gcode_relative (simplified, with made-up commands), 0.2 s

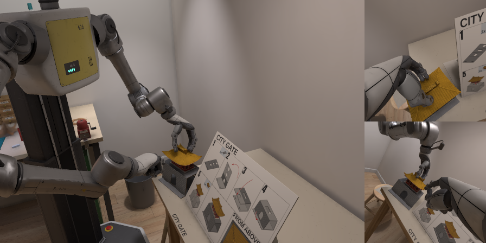R 449 -123 166, 12 36 -93, 29 88 38, 0, tips 27 85 102, 31 118 132, 5 43 70, -11 40 63. L 474 110 159, 6 -36 -93, -67 -71 23, 48, tips 13 -14 134, 25 -78 135, 8 -78 134, -17 -89 134. Base. Camera 845 -840 722, -33 85 -40, 94 34 -7

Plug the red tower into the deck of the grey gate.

T1 G91 G1 X0.0 Y-0.4 Z-0.1
T2 G91 G1 X0.0 Y0.0 Z0.0 A0.0 B0.0 C0.0 S50.7
T2 M100 (thumb) -0.1 -2.5 1.2
T2 M100 (index) 0.0 -7.1 1.0
T2 M100 (middle) -2.5 -6.9 1.6
T2 M100 (ring) 3.8 1.7 -2.1
